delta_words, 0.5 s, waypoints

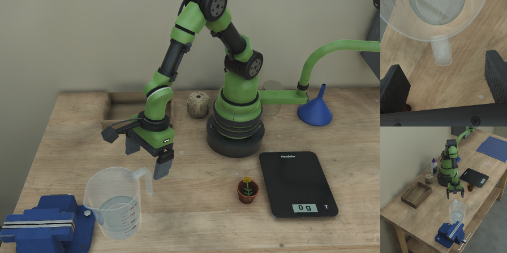R -98 614 542, -19 96 -18, -69 0 72, 94. Camera 775, 0 68 73, 100 0 0

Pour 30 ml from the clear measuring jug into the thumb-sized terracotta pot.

R left 6 down 51 near 5 tipaway 0 close 49
